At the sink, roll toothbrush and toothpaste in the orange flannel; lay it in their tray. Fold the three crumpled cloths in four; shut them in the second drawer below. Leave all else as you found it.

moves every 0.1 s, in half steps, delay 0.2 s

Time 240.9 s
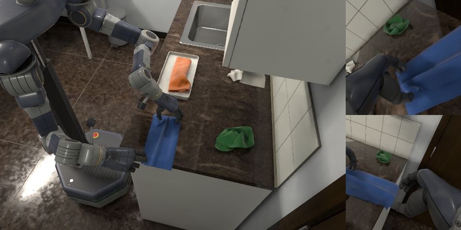C552 R477696351539587531592466480033t515522624i524571625m506571625r490540566l478539560e389711377 L504711408501600500401501517061t515491625i524415626m507415626r490460566l479461559e476672490

L494500505499506498500
hold
L500498503500502500500
hold
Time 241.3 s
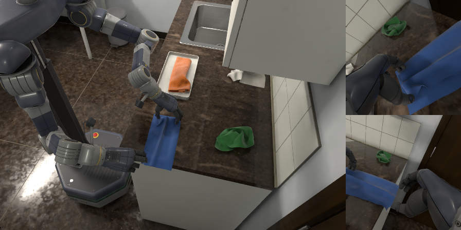C552 R477696351539587531592466480033t515522624i524571625m506571625r490540566l478539560e389711377 L503711408502600500402502522069t515495625i524411626m507411626r490460566l479461559e475673492

L498498501
Le503492500
L500496500500498507500
L503494500503498513500t500497500i500503500m500504500
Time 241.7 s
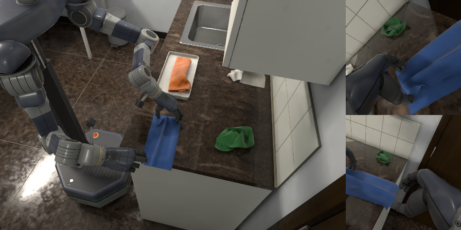C552 R477696351539587531592466480033t515522624i524571625m506571625r490540566l478539560e389711377 L504711408502600500403501522069t515495625i524411626m507411626r490460566l479461559e475672493

L504496499503496510500t501496500i499501500m500502500
L504498499501492504500t501490500i499504500m500505499r500500498l500499498
L503498498500492500500t500501500i500499500m500501500r500500501l501500500
L502498499499494498500t500496500i500503500m500504500r500499500
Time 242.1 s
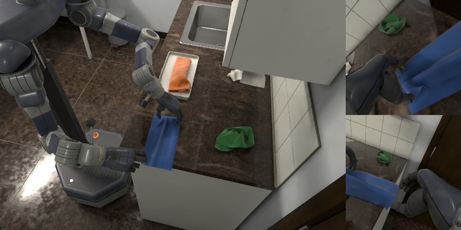C552 R477696351539587531592466480033t515522624i524571625m506571625r490540566l478539560e389711377 L504710408495600501402494520064t515492625i524413626m507413626r490460566l479461559e476670491

L500498500499496498500t500490499i500507500m500507499r500499498l500500498
L500500500500496497500t501482498i499510499m500510498r500500497l500500497
L498502501499498496500t501484498i500510499m500509498r500500497
L497502502500500493500t500492499i500507500m500507500r500500497l501499498
